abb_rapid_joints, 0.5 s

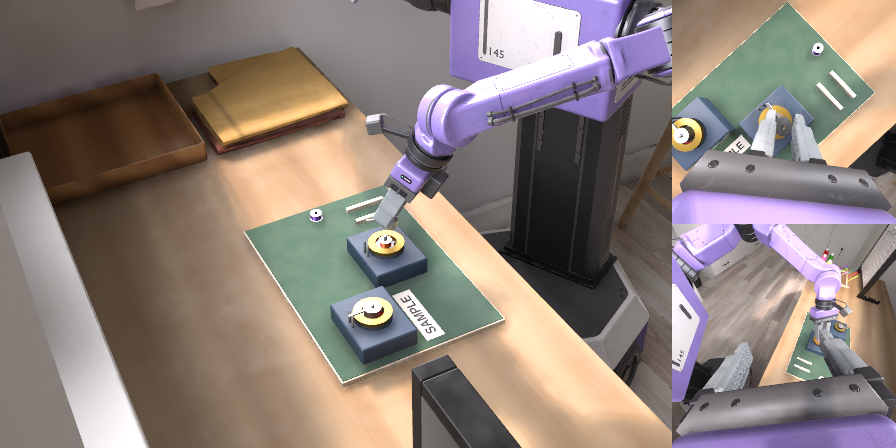R joints 153 77 66 119 130 76 -74, 383 -154 343, 18 84 -51, 95 -2 30, 94. L joints 122 20 55 79 121 60 -58, 603 19 101, 17 -42 -89, -98 -18 -11, 25. Torso joints 562. Camera 1571 716 1025, -60 -50 -62, -60 80 -6
T_ROB_R: MoveAbsJ [153.1,77.2,65.5,118.9,129.9,75.7,-73.5], vmax, fine, tool0;
T_ROB_R: g_MoveTo 94.0;
T_ROB_L: MoveAbsJ [121.6,20.2,55.1,78.7,121.1,60.4,-58.2], vmax, fine, tool0;
T_ROB_L: g_MoveTo 24.8;
Set_torso [561.6];

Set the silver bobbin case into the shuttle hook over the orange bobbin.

T_ROB_R: MoveAbsJ [153.1,77.2,65.5,119.0,129.8,75.7,-73.5], vmax, fine, tool0;
T_ROB_L: MoveAbsJ [123.5,19.0,51.3,80.7,121.3,53.4,-45.4], vmax, fine, tool0;
T_ROB_L: g_MoveTo 12.9;
